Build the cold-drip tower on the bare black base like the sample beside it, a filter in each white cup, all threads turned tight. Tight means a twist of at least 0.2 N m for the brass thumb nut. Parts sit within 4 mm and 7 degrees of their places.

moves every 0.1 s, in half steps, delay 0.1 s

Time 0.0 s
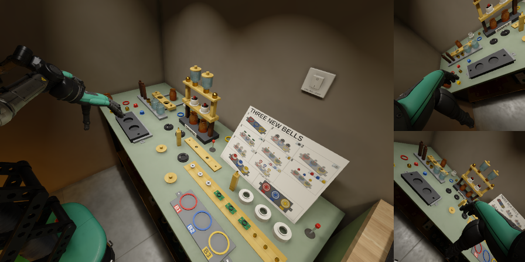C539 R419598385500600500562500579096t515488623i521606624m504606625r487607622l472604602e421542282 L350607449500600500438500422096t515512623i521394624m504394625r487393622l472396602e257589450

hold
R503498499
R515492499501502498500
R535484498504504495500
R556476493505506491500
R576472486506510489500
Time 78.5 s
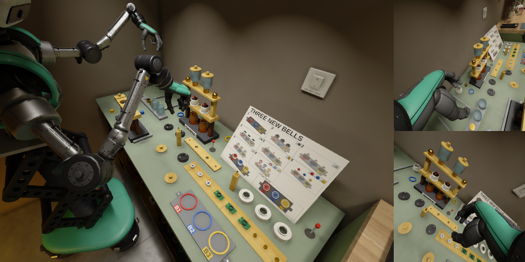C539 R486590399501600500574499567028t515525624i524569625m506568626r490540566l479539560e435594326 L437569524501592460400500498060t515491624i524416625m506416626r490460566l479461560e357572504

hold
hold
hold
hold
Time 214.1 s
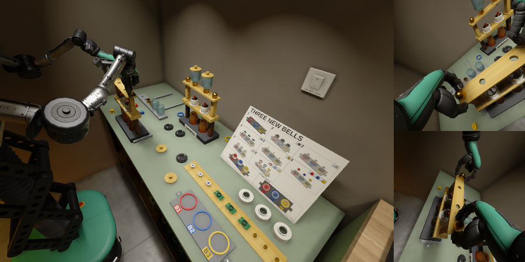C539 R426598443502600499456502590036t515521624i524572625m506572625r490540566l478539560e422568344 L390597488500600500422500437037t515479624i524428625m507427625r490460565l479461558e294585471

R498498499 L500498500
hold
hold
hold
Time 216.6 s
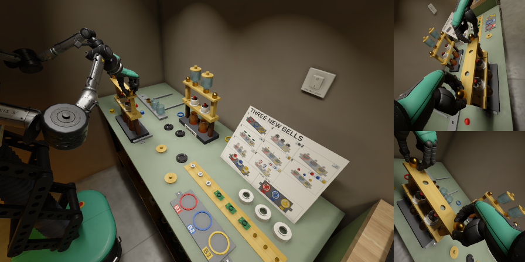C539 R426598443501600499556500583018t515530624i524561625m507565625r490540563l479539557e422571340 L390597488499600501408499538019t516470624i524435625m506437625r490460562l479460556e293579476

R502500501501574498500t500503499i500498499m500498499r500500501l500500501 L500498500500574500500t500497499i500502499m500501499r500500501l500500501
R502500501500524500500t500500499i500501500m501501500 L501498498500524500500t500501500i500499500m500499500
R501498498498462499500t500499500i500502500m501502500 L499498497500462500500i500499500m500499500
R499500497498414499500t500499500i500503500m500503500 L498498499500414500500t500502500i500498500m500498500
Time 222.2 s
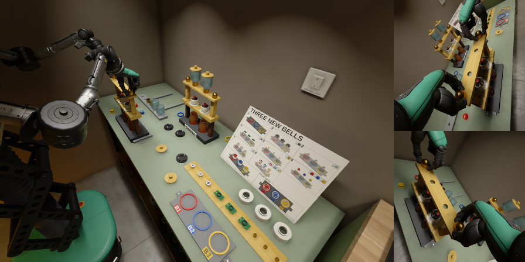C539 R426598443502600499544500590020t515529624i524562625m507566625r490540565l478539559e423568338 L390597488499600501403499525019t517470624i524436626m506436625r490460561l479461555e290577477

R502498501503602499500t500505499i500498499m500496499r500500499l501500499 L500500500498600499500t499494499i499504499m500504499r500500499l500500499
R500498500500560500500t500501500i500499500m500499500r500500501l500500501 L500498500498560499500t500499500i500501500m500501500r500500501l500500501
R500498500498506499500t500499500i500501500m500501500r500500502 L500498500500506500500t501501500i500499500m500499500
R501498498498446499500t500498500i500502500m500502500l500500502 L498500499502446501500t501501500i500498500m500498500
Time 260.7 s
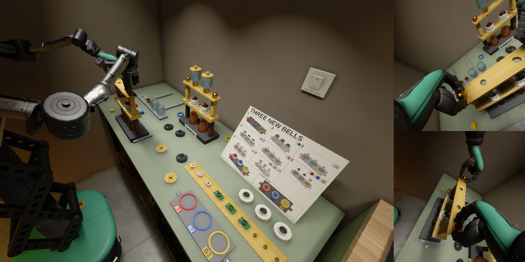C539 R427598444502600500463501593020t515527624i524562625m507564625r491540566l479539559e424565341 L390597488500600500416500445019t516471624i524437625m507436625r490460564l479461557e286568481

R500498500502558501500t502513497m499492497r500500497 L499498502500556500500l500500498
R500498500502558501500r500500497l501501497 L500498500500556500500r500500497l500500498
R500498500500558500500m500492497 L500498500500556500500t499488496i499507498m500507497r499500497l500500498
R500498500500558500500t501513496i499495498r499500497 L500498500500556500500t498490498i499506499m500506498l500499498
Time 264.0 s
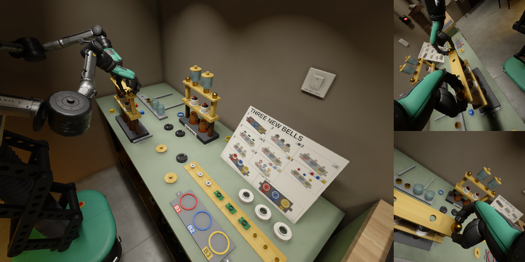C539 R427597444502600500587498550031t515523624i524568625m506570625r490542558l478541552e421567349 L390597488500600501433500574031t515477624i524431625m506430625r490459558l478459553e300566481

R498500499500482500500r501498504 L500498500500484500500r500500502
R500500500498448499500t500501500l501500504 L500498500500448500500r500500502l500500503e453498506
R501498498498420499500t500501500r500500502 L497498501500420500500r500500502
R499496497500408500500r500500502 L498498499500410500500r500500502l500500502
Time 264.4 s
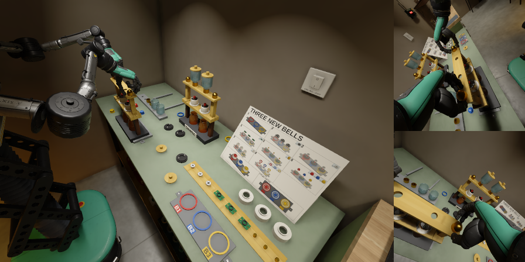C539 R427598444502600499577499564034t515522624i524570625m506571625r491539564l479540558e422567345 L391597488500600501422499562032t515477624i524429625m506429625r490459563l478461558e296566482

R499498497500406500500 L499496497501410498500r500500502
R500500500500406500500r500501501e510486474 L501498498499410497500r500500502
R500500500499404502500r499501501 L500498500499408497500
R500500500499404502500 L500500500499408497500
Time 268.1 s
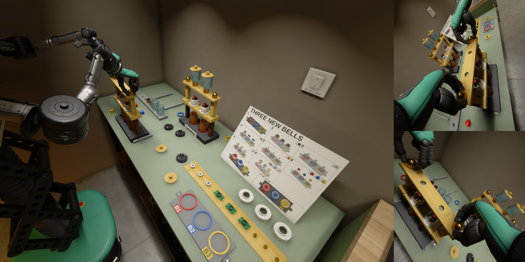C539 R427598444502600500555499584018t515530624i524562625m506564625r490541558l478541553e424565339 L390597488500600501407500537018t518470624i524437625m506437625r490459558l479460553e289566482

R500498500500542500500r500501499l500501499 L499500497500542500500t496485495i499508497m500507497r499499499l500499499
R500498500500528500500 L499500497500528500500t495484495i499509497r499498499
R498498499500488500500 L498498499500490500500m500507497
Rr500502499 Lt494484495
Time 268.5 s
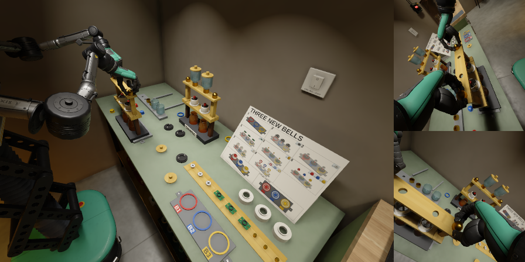C539 R427598444502600500578499563018t515530624i524562625m506564625r490542557l478542552e422567345 L390597488500600500422500563018t519470624i524437625m506438625r490458556l478459551e296566482

L499498497t494484495
hold
L500498500500500500500
Rt500509498i499496499m500495498 Lt497491498i499504499m500504499
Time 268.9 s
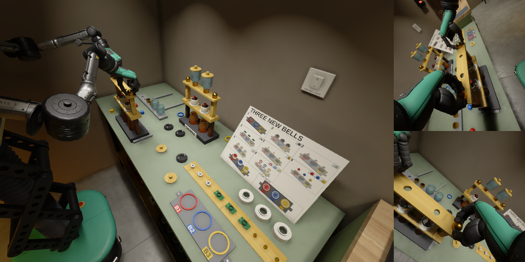C539 R427598444502600500572499570018t516530624i524562625m506564625r490543556l478542551e423566343 L390597488500600500417500556018t517470624i524437625m506437625r490457556l478458551e294566482

Rt500501500i500499500m500499500 Lt500499500i500501500m500501500
Rt500499500i500501500m500501500 Lt500501500i500499500m500499500
Rt500499500i500502500m500502500 Lt500501500i500498500m500498500
Rt500499500i500502500m500502500 Lt499502500i500498500m500498500
Rt500498500i500503500m500503500 Lt499502500i500497500m500497500
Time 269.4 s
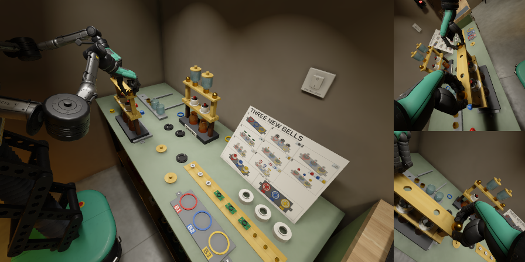C539 R427598444502600500572499570022t515527624i524564625m506566625r490543556l478542551e423566343 L390597488500600500417500556022t518472625i524435625m506435625r490457556l478458551e294566482

Rt500495500i500505500m500505500r500499502l500499501 Lt498506500i500495500m500494500r500501502l500501501
Ri500505500r500498506l501498505 Lt498504500i500495500r500502506l501502505
Rt500497500r500498504l500499503 Lr500501504l500501504
Rr500497504l501498504 L500500500r501503504l500501503
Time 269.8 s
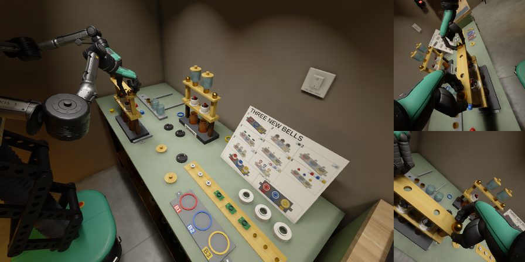C539 R427598444502600500572499570032t515523624i524569625m506570625r490542559l478540554e423566343 L390597488500600500417500556032t516477625i524430625m506430625r490458559l478460554e294566482

Rr500498504l501498503 Lr500502504l500500502
hold
Rl500500502 Lr500500502l501500502
Rr500500502 Lr500500502
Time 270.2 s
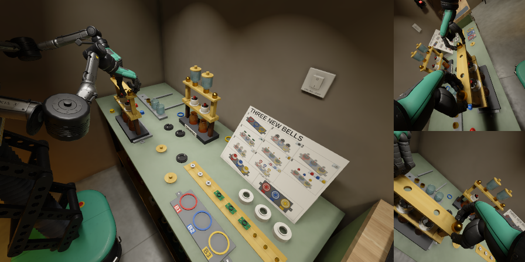C539 R427598444502600500572499570033t515523624i524570625m506571625r490539564l479538558e423566343 L390597488500600500417500556033t516477625i524429626m506429626r490460564l478460557e294566482

Rl500501501 Ll501500502
Rr500501501l500501501
Rr500501501 Lr500499501
Ll500501501
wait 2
Rt500505500i499495500m500495500 Lt499494500i500506500m500505500
R498498499500502500500
Rt500505500i500495500m500495500 L500498500500502500500t500494500i500506500m500505500
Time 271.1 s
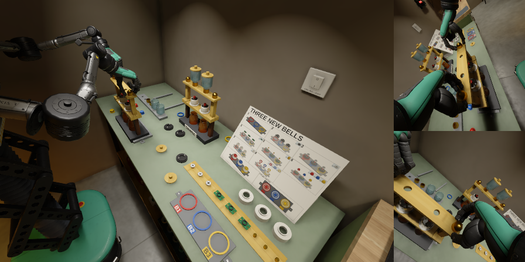C539 R427598444502600500572499570031t515523624i524569625m506570625r490540566l478539559e423566343 L390597488500600500417500556031t515476625i524430626m506430626r490460566l479461559e294566482

Rt500505500i500495500m500494500 Lt500495500i500506500m500506500
R500500500t500504500i500495500m500494500 L500498500500502500500t500500499i500506500m500505500
R500500500500504500500t499500500i500495500m500499500 Li499501500m500506500
R500500500500522500500t500505499i500499500m500498499 L500500500t501491498i499504499m500502499
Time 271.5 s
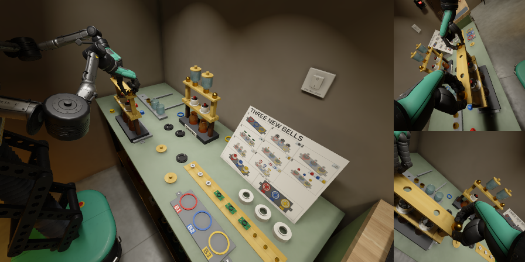C539 R427598444502600500572499569021t515528625i524563626m506564626r490540566l478539559e423566343 L390597488500600500418500557021t515472625i525437626m506436626r490460566l479461559e294566482

R500500500500538500500t501512496i499497498m500495497r500500498l500500498 Lt501483496i498506497m500504497r500500497l501499498
R500500500500546500500t502515496i499496498m499493497r500500497l501500497 Lt502478494i499509497m500506496
R498500499500548500500t502513496 Lt502481495r500500497l501500497
R498500499500548500500i499494499m499492498r500500497l501501498 Li498510497m500508497r500500497l500500497
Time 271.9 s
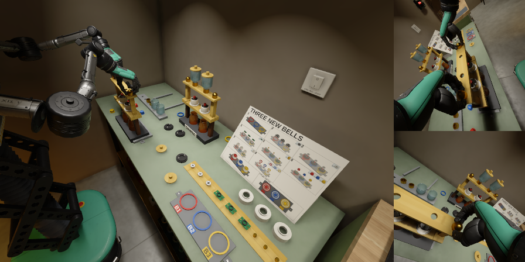C539 R427598444501600500586499551019t515529624i524563625m507564626r491540564l479539558e421567348 L390597488500600500418500557019t515470624i524437626m506436625r490460564l479461558e294566482

R501500498500546500500r500500497l500500498e485496539 Lr500500497
R500500500500546500500t502513497i499493498m500492497l500500498 Lr500500497l500500498
R498500499499544502500m500492497r499500497l500500498e486490537 Lr500500497l501499498
R498500499499528502500t502515496l500501498
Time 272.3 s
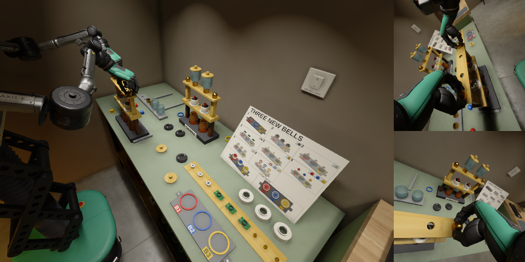C539 R427598444502600501598498518018t515529624i524562625m506564626r491540561l479540555e417567356 L390597488500600500418500557019t515470624i524437626m506436625r490460561l479461555e294566482

R500500500498510499500t502516496m500492497r500501497l500501498 Li499510497r500499497l500499498
Rt502516495l500501498
Ri498493498r500501498l500501498
Rt502512496i499494498m500493497 Lr499499499l500499499
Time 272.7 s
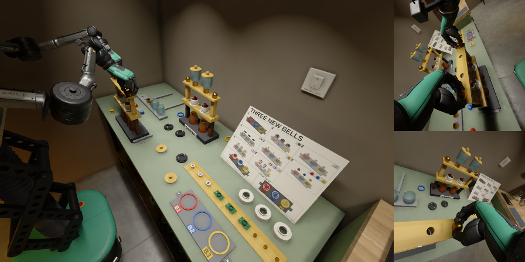C539 R427598444502600500600498506018t515530624i524562625m506564626r490541558l478541552e416566359 L390597488500600500418500557018t515470624i524437626m506437625r490459557l479459552e294566482

Rt500504499i500498499m500498499r500500501l500500501
Rt500499500i500501500m500501500
Rt500499500m500501500 Lr500499499
Rt500498500i500502500m500502500
Rt500498500i500502500m500502500
Rt500495500i500507500m500506500r500500501l500499501
Rr500499503
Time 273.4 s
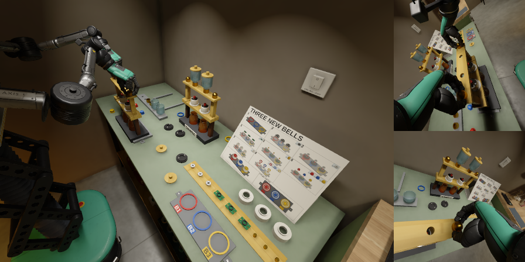C539 R427598444502600500600498506024t515527624i524565625m506567626r490541558l478541553e416566359 L390597488500600500418500557018t515470624i524437626m506437625r490458556l478458551e294566482

Rr500498503l501498503
Rm500501500r500498503l501498503
R501500498500494500500r500500502l501498503
R501500498500460500500r500500502l500500502
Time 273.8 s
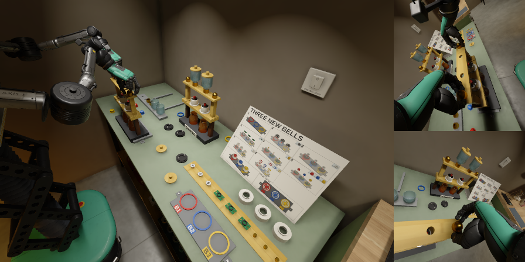C539 R427598444502600500600498506033t515523624i524571625m506571626r491539562l479539556e416566359 L390597488500600500418500557018t515470624i524437626m506437625r490458556l478458551e294566482

R500498500500424500500r500500502l500500502
R501498498500406500500e536490422
R501498498500400500500r500500502l500500502
R500498500500400500500
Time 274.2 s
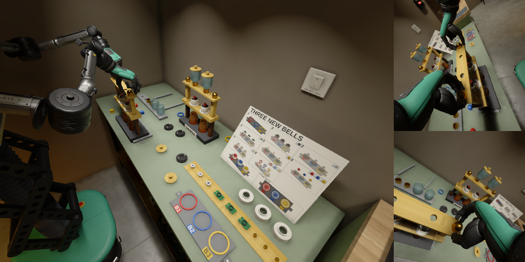C539 R427598444502600499582499557033t515523624i524571625m506571626r491539564l479538558e421566349 L390597488500600500418500557018t515470624i524437626m506437625r490458556l478458551e294566482

R497498501502400501500r500501501
R498498499502400501500
R501500498500400500500r499501501
R500498500500400500500
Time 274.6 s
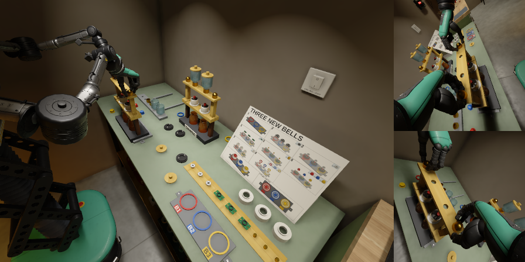C539 R426598443502600499524500597033t515522624i524571625m506571626r491540565l479539559e425564337 L390597488500600500418500557018t515470624i524437626m506437625r490458556l478458551e294566482

R500498500501400503500
R499500502501400503500
R497500501501408503500
R497498501502440501500
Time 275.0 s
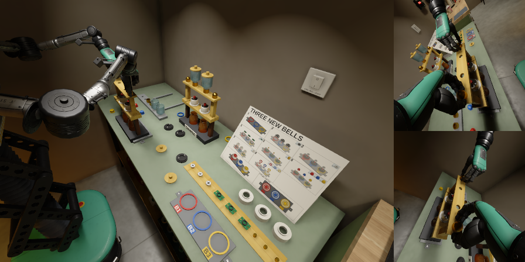C539 R427598444502600500454501589033t515522624i524571625m506571626r490540566l478539559e425562341 L390597488500600500418500557018t515470624i524437626m506437625r490458556l478458551e294566482

hold
R501498498500496500500
hold
hold
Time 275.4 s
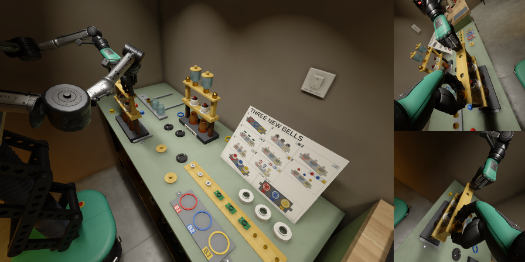C539 R427598444501600500439501579033t515522624i524571625m506571626r490540566l478539559e423562347 L390597488500600500418500557018t515470624i524437626m506437625r490458556l478458551e294566482

R500500500t500503500i500497500m500496500
R500500500500502500500t500505500i500495500m500494500
hold
R501500498500502500500t500504500i500495500m500494499
Rt500499500i500495500m500494500
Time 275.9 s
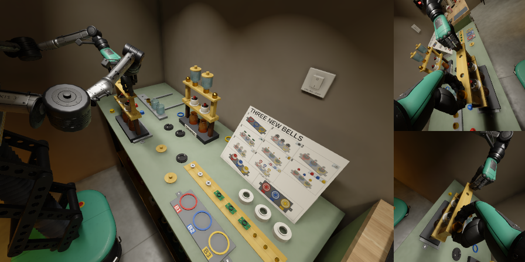C539 R427598444501600500440501580025t515526624i524567625m506566626r490540566l478539559e424562346 L390597488500600500418500557018t515470624i524437626m506437625r490458556l478458551e294566482

R500500500500506500500i500495500m500495500
R500498500500526500500i500495500m501500500
R501500498500546500500i500495500e510500463
R501500498501556498500t501503500i499499500m500497499
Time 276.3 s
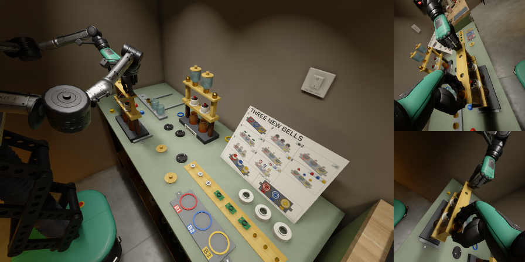C539 R427598444501600500447501584022t514524624i524561626m506562626r490540566l478539559e424562345 L390597488500600500418500557018t515470624i524437626m506437625r490458556l478458551e294566482

R501500498501558498500t501509498i499497498m499493498r500500499l501501499
R501500498500560500500t501515497i498494498m499490497r500500497l501500497
R500500500500560500500t502517495i499492497m499490496
R502498501502560501500m500489496r500500497l501500497
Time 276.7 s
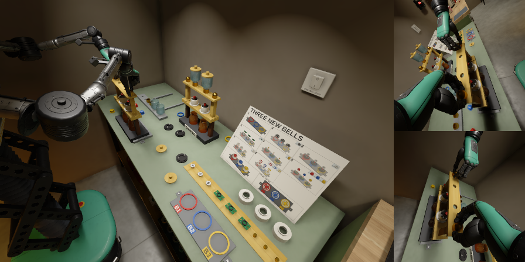C539 R427598444502600500485500599018t515527624i524560625m506562626r490540565l479539558e426562337 L390597488500600500418500557018t515470624i524437626m506436625r490458556l478458551e294566482

R500498500502560501500t502514497r500500497l501501497
R501498498500560500500t501511498i499495499m500491497 Lt503483495r500499499l500500499
R501498498500560500500m499490496r500500497l500500498
R503498499500560500500t504512497r500501497l500500498e499496521
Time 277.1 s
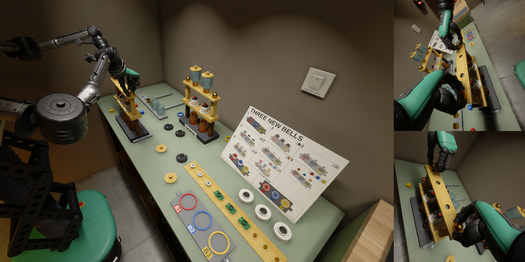C539 R426598444502600500528499596017t513528624i524558625m507563626r490540561l479540555e426563336 L391597488500600500418500557018t515470624i524437626m506436625r490458556l478458551e294566482

R503498499500558500500t505514496i498495498m499488495l500500498
R503498499500544500500t506516496i498494498m499487495r500501497l500501498
R501498498500530500500t505517495m499487494r500501498
R501498498500522500500l500501499
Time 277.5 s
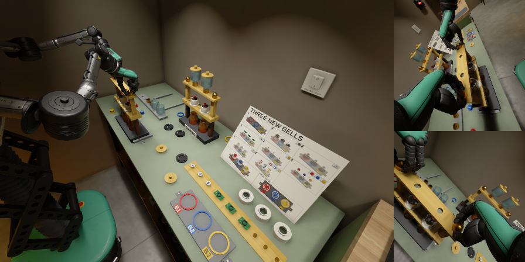C539 R427598444502600501562498578017t513528624i524558625m507563626r490541558l479540552e425563340 L391597488500600500418500557018t515470624i525436626m506436625r490457555l478458551e294566482

R501498498500490500500t506517495r500501499l500501499 L501498498
hold
hold
Rr500501499 L498500499
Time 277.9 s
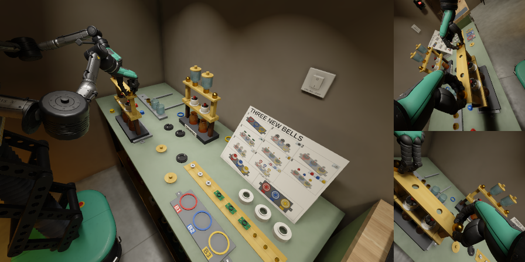C539 R427598444502600501563498578017t513528624i523558625m507562626r490542557l478541551e425563340 L391597488500600500418500557018t515470624i524436626m506436626r490457555l478458551e294566482

hold
Rt503509498i499497499m499494498 Lt501492498i499506498m500505498
Rt499500500i500499500m500499500r500499500 Lt500501500i500501500m500501500
Rt500499500i500501500m500501500 Li500499500m500499500
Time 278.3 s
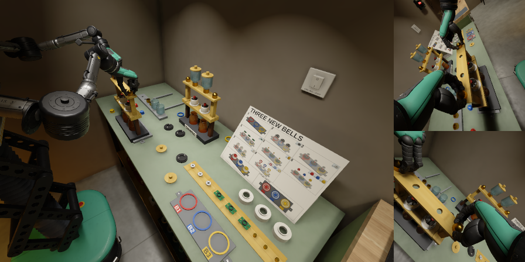C539 R427598444502600501562498578018t513528624i523558625m507563626r490542556l478541551e425563340 L391597488500600500418500557019t515470625i525436626m506436626r490457555l478458551e294566482

Rt500499500i500502500m500502500 Lt500501500i500498500m500498500
R500500500t501498500i500502500 Lt500501500i500498500m500498500
Rt500498500i500503500m500503500 Lt500503500i500497500m500497500
Rt501494499i500511499m500507499r500499502l500499503 Lt500507500i499494500m500494500r500501504l500501503
Rt501496500i500513499r500499506 Lm500496500
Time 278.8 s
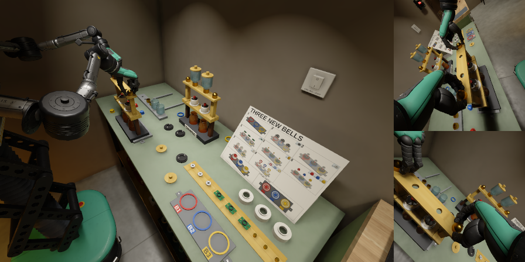C539 R427598444502600501562498578023t513525624i524561626m507565626r490541556l478541551e425563340 L390597488500600500418500557025t515473625i525433626m506433626r490457555l478458551e294566482

Rt501499500i500509500r500499505l501498506 Lt500503500i499497500r500502507l501502506
Ri500502500l500500504 L500498500r500501504l501501503
Rt501502500m499500500r500500502l500500503 Lt500499500
Ri500498500r500500502l500500502 Lr500500502l500500502
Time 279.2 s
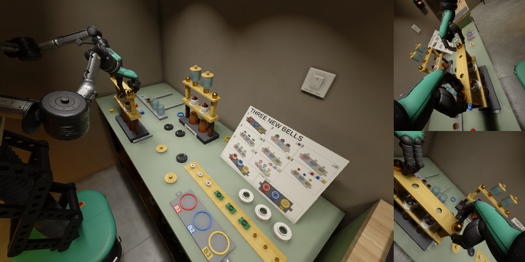C539 R427598444502600501562498578035t514522624i524573625m507571625r490540561l478540556e425563340 L391597488500600500418500557034t515478625i524429626m506429626r490459562l478460556e294566482

hold
Rr500500502 Lr500500502
Rr500500502l501500501 Lr500500502l500500502
Rt500504500i500496500m500495500r500500503l501500501 Lt500494500i500507500m500506500r500501502l501500502
R499498497500502500500 L499500502
Rt500504500i500495500m500495500 L499500504500502500500t500494499i500507499m500506499
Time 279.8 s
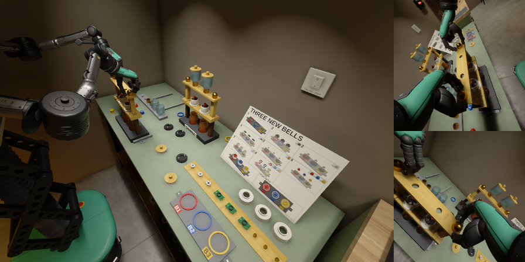C539 R427598444502600501562498578032t515524624i524570625m506570626r490540565l479539559e425563341 L391597488500600500418500557031t515476625i524430626m506430626r490459565l478461559e294566482

Rt500504500i500495500m500494500 Lt500495499i500507499m500506499
R501500498500502500500t500504500m500495500 Lt499500500i500502500m500503500
Rt500504500i500495500m500499499 L500498500500502500500t501489497i499507498m500506498r500500499l500500499
Rt500501500i500499500m500498499 Lt502476492i498512496m499511495r500500497l500500497
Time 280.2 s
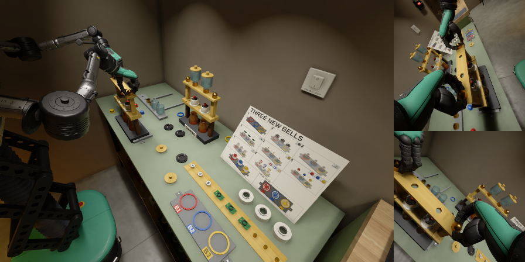C539 R427598443502600501564498577022t515528624i524564625m506565626r490540566l479540559e425563340 L391597488500600500418500558021t515472624i524436626m506436626r490460566l479461560e294566482

Rt501512496i499494498m500492497r500500498l500500499 Lt504466486i497518493m499516492
R500500500500506500500t502524492i498489496m500486495r500500497l500500497 Lt503468487r500500497
R500500500500514500500 Lt504468486i497518493r500500497l501499498
R498498499500518500500t502523492i498489497r500500497 L500498500t503475491i498515495m499512495l501499498
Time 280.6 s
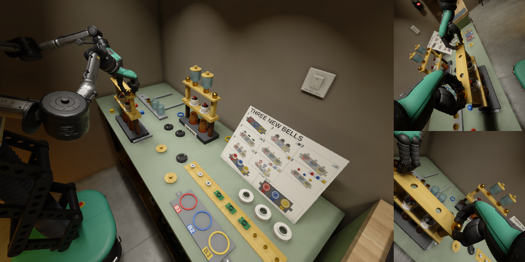C539 R427598443502600501565498576018t515530624i524562625m506563625r491540565l479540558e425563341 L390597489500600500419500558017t515469624i524437625m506437625r490460563l479460557e295566482

R498498499500518500500t503524492m499487495r500500497l501500498 Lt503478492i498513495m499511495r500500497l501499498
R498498499500518500500t503524491i498489496m499486494l501501498 Lr500500497l500500498
R501500498500520500500t505527489i498487495m499485493r500500497l500501498 Ll500500498
R501500498500520500500t506530487i497486494m499483492l500500498
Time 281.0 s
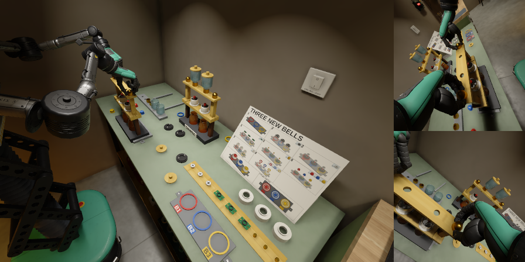C539 R426598444502600501574498567017t513530624i524562625m506563626r491540561l479540555e424564343 L391597489500600500419500558018t514470624i524437625m505437625r490460560l479459554e295566482

R501498498500520500500t507531487m499482492r499500497l500500498 Li498514496r500499498l500499498
R501498498500516500500t508531487i497486495l500500498 Lt504474490i497516495m500513494
R501498498500512500500r500501498 Lt504476491i497515495m500512495
R501498498500508500500t510531487i497486495l500501499 Lt504473490i497517494m500514494r499499499l500499499
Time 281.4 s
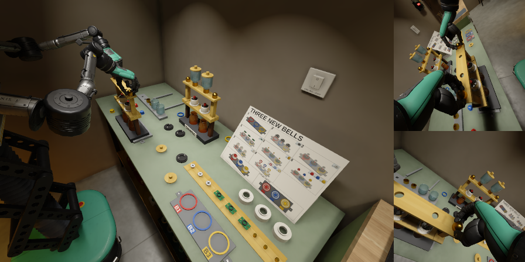C539 R426598444502600501582498557016t511531624i524561625m506564625r490540558l479540553e423565346 L391597489500600500419500558017t515469624i524436626m505437625r490459557l479459552e295566482

R501498498500508500500 Lt505470487i497518493m500515493
R501500498499508502500t511531487r499501499l500501499 Lt505469487i497519493m500516493r499498499
R501500498497508501500
R501498498498508499500t512531486r499501499 Li498519493
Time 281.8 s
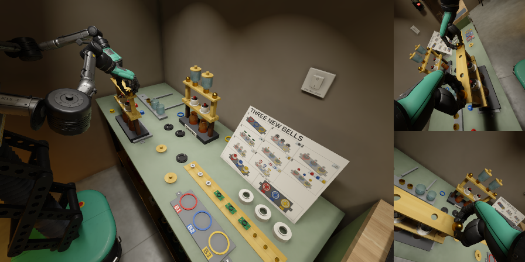C539 R426598444502600501585498552016t511531624i525561625m506564626r490541557l478541552e422565347 L391597489500600500419500559017t515469624i523436626m506437625r490458556l478458551e295566482

R500500500500500500500
hold
Rt512531486r500502499
hold
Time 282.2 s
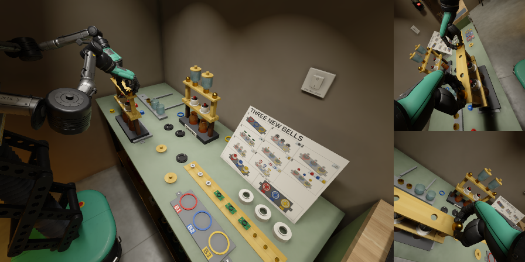C539 R426598444502600501586498552016t512531623i525561625m506564626r490542556l478542551e422565347 L391597489500600500419500558017t515469624i524437625m507437625r490457556l478458551e295566482

hold
R501498498500508500500 Lt505471489i497517494m499514494
R501498498500514500500t513532486i496485494 Lt504478492i497514495m499511495
Lt504476491i497515495m499512495
Lt504473489i497517494m499514494
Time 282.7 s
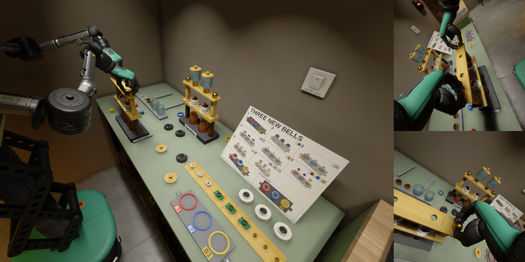C539 R426598444502600501588497548016t512531624i524561625m506563626r490543556l478542551e422565348 L391597489500600500419500558017t515469624i524437626m507437625r490457556l478458551e295566482

Lt505470487i497518493m499515493
Lt505468487i497519493m499516493
Rt511525491i498488496m499486494 Lt504476491i497515495m499512495
Rt504509498i499496499m500495498 Lt501492498i499505499m500504499
Rt500499500i500501500m500501500 Lt500501500i500499500m501499500
Rt500499500i499501500 Lt500501500i500499500m501499500
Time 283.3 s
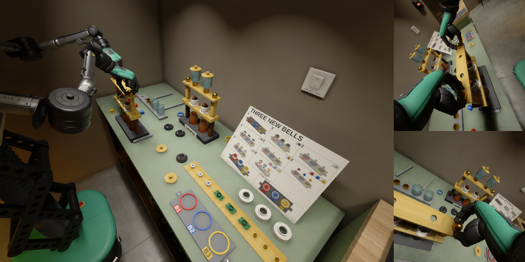C539 R426598444502600501588498547018t512530624i524562625m506564626r490543556l478542551e422565348 L391597489500600500419500559019t515470624i524436626m506437626r490457556l478458551e295566482

R498500499t500499500i499502500m500502500 Lt500502500i500498500m500498500
Rt501499500i500502500m500502500 L501500498t500502500i500498500m500498500
Rt501495500i500505500m500506500r500499501l500499501 Lt500505500i500495500m500495500r500501501l500501501
Rt502493500i500508500m500506500r500499502 Lt500505500i500495500m500494500r501503503l500500503
